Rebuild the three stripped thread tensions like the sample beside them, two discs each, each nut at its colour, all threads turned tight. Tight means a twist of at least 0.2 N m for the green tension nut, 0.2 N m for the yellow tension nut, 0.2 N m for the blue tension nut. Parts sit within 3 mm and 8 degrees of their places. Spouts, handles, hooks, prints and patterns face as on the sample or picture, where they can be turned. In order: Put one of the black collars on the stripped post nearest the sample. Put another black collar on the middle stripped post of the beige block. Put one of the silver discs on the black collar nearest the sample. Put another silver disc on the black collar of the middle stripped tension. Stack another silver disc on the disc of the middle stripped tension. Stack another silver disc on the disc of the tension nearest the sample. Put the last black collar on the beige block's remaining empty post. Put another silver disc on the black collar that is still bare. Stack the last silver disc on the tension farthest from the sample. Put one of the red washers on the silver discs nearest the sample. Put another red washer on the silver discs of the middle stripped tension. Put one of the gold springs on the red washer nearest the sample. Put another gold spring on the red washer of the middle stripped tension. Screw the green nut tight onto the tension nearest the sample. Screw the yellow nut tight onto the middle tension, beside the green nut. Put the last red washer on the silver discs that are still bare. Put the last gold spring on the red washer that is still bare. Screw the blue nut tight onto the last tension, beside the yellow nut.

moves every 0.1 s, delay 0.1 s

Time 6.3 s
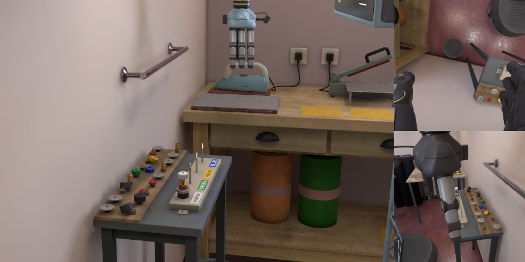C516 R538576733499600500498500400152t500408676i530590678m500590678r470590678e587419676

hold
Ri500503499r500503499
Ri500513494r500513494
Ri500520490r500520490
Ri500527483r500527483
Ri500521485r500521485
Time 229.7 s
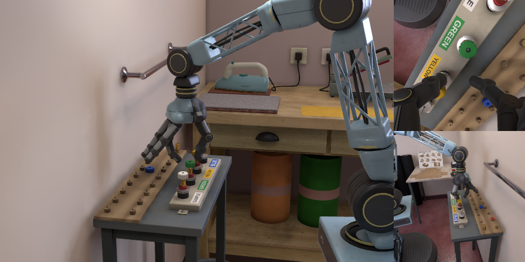C516 R489631631500600500406500466036t500469676i530624657m500528678r470618663e582520578

R490500527t500504499r500503497
R501501527t500499500
R511501522t500496501r500505496
R518501517t500493502
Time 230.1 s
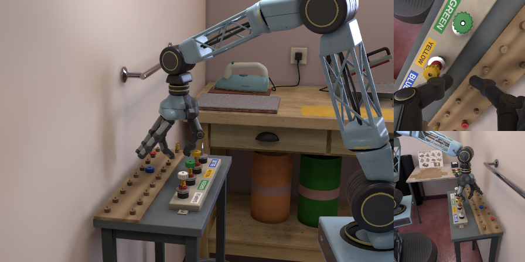C516 R487631641500600500406500466027t500478673i530624657m500528678r470616664e577522581

R523501508t500491503r500506495
R525501499t500489503r500505496
R522501492t500488504r500505496
R517500487t500489503
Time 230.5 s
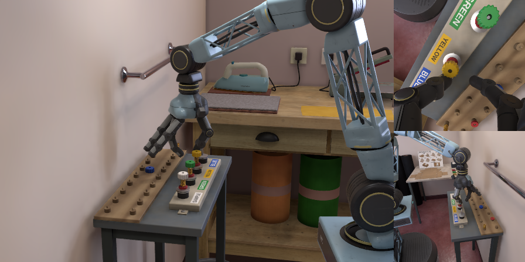C516 R496632642500600500406500465035t500470676i530624657m500528678r470623659e584520580

R510499492t500494501
R507500499t500500499
R505500501t500504499r500502498
hold
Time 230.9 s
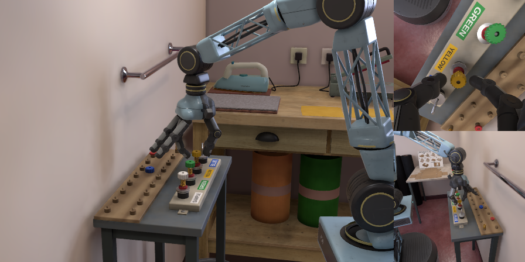C516 R499631640499600500406500465038t500466676i530624657m500528678r470623659e587519579

hold
Rr500503497
hold
Rt500504500m500496500r500502498
Rt500506500m500494500
Rm500494500
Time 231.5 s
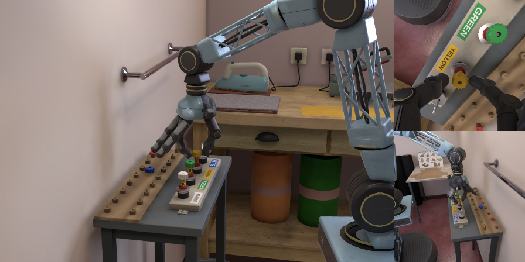C516 R499631640500600500406500465030t500472676i530624657m500525678r470622660e587519579

Rt500506500m500494500
Rt500506500m500499500
R500500500t500501500m500497499
Rt500511496i500498502m500480493r500501499
Rt500521490i500495504m500464483r500497502
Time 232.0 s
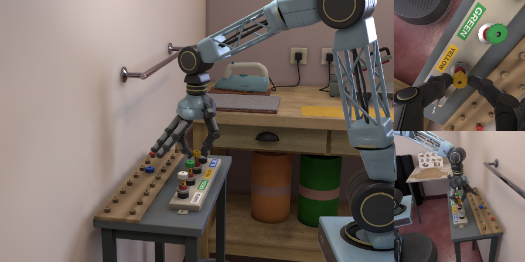C516 R499631640500600500406500465024t500476676i530624658m500523679r470621660e587519579

Rt500529486i500491507m500456475r500494505
Ri500492506m500457476r500493505
R500499499500506500500t500528487i500492506m500456476r500495504
R500499499500516500500i500492505r500496503
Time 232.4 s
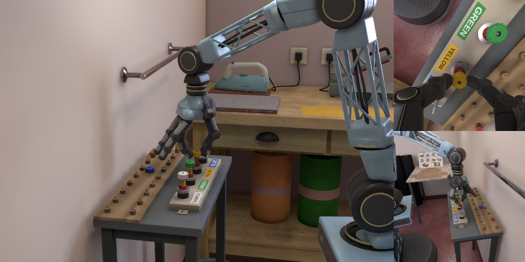C516 R499632640500600500405499468021t500477675i530614665m500521678r470610669e587519579

R500499499500527500500i500492505
R500499498500536500500i500492505r500499500
R500499497500542500500i500492505
R500499498500544500500i500492505r500499500
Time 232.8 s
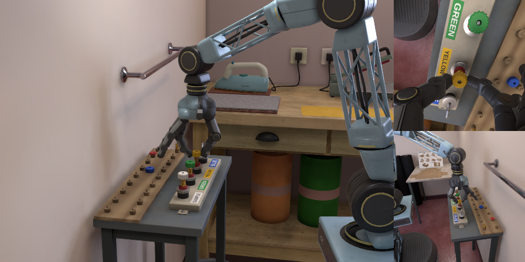C516 R499632640499600500401499513021t500477675i530604672m500521678r470607670e587519579

R499499498500545500500i500493504r500495503
R499499498500545499500r500493504e496500495
R500499499500545500500
R500499499500541500500
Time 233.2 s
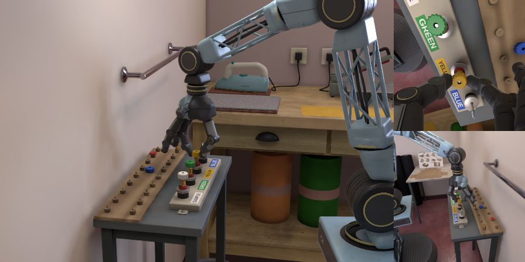C516 R499632640499600500427500568020t500477675i530598675m500521678r470601674e586519578

R500499499500532500500r500497501
R500499500500521499500
R500499500500512500500i500499500r500497501
R500499500500506500500r500496502
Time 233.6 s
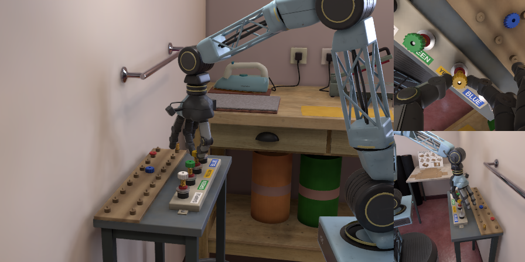C516 R499632640499600500452500588021t500477675i530597676m500521678r470598675e586519577

hold
Ri500498500
hold
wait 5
Ri500511495r500515492
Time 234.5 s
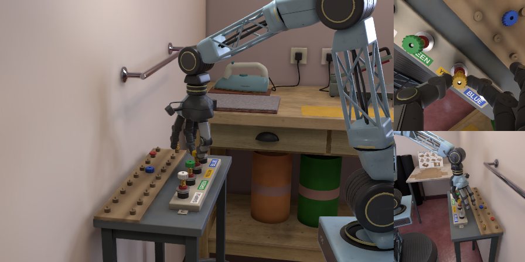C516 R499632640499600500453500588021t500477675i530594676m500521678r470595677e586519577

Ri500517491r500517491
Ri500517490r500516490
Ri500516489r500515489
Ri500514490r500513490
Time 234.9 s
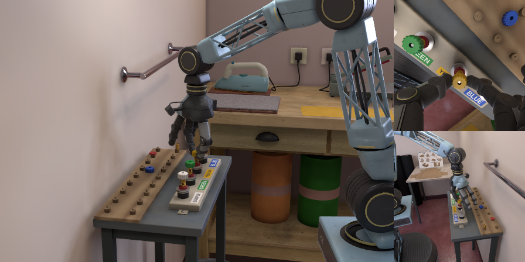C516 R499632640499600500453499588021t500477675i530614665m500521678r470614665e586519577

Ri500510492r500512490
Ri500508494
hold
hold
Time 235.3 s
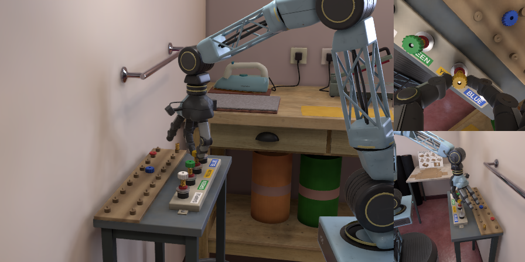C516 R499632640499600500453499588021t500477675i530626656m500521678r470624657e586519577

R500498500500512500500
R500498500500522500500
R501499500500525500500
R500499500499522500500
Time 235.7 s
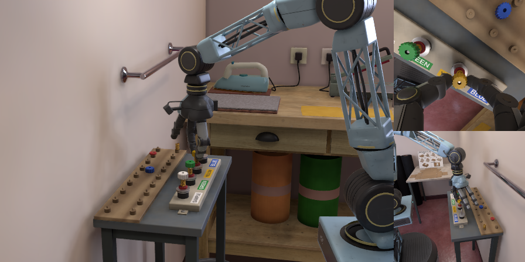C516 R499632640499600500473499596021t500477675i530626655m500521678r470624657e586519577

R500498500499515500500
R500499500500508500500
R501499500500504500500
hold
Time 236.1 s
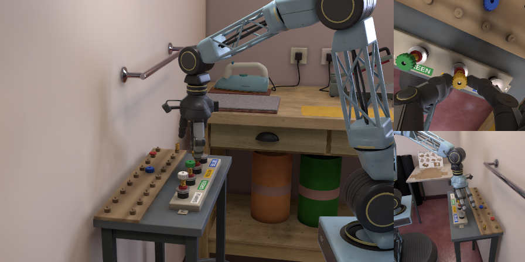C516 R499631640499600500486500599021t500477676i530626655m500521678r470624657e586519577

hold
R501499500500501499500t500515495m500476491r500502499
R501499500500500499500t500501500m500499500r500501500
R501499500500499500500t500499500m500501500
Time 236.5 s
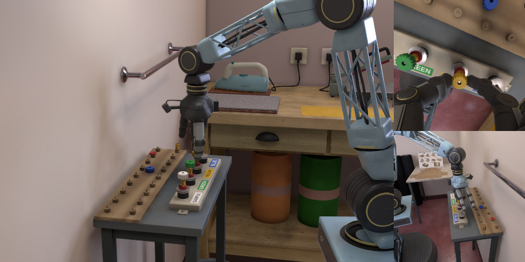C516 R499631640500600500486500599023t500476676i530626655m500522679r470625657e586519577

hold
R500500500500499500500t500500499
Rt500500499m500500499
R500499500500498500500t500496499m500504499r500501499
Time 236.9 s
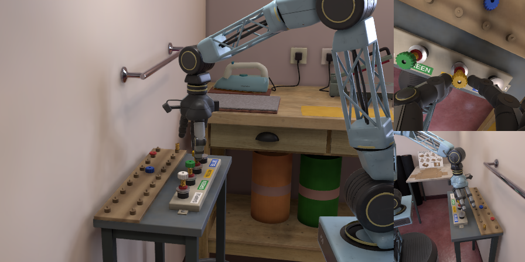C516 R499631640499600500485500599026t500474676i530626655m500524679r470623658e586519577

R500497500t500494499i500499501m500506499
R500494500t500494500m500504500
R500491500t500498500i500499501r500502498
R500487500500501500500i500499501
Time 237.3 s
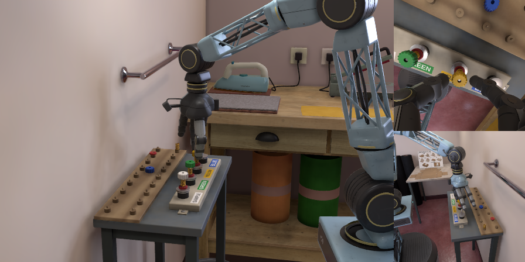C516 R499629640499600500483500599036t500469675i530626656m500529678r470622659e587519577

R500485500500503500500t500501501r500503497
R500489500500503500500m500499500
R500495500500503500500
hold
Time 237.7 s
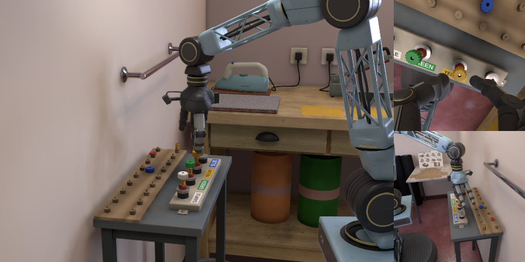C516 R499625640499600500487500599035t500470676i530625657m500528678r470622659e589518577

hold
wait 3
R500501500
hold
hold
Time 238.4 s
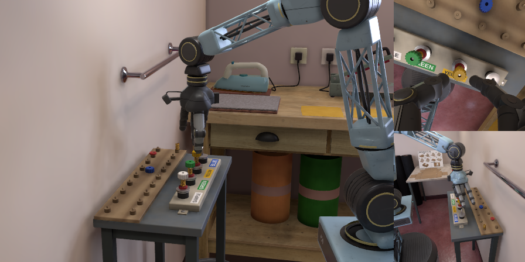C516 R499625640499600500488500599035t500470676i530625657m500528678r470622659e589518577

hold
Rt500499500m500501500
Rt500491503m500509503
Rt500470506m500529505
Rt500451503m500546503
Rt500448497m500546498
